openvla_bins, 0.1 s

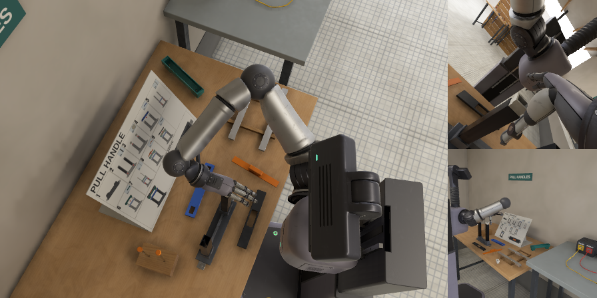R 24 122 1172, 32 44 84, 88 19 -44, 81, tips 5 -21 97, 20 106 95, 3 115 97, -12 96 96. Base. Camera 1349, 1 -37 -93

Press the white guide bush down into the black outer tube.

130 130 134 125 136 125 255 128 128 128 128 128 128 128 128 128 128 130 128 128 128 128
